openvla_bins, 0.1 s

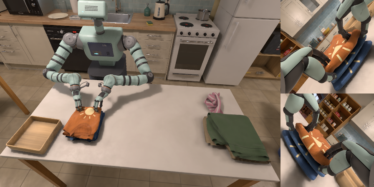R -389 94 938, 9 94 34, 24 31 -92, 26, tips 12 20 105, 18 58 105, 4 58 105. L -271 99 935, -17 92 34, 31 -28 91, 30, tips 12 -18 105, 18 -61 105, 4 -60 105. Base. Camera 1610, 2 -72 -70

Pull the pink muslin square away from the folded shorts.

128 125 130 132 127 129 122 128 128 128 128 128 128 128 128 128 128 126 130 132 129 127 120 128 128 128 128 128 128 128 128 128 128 128 128
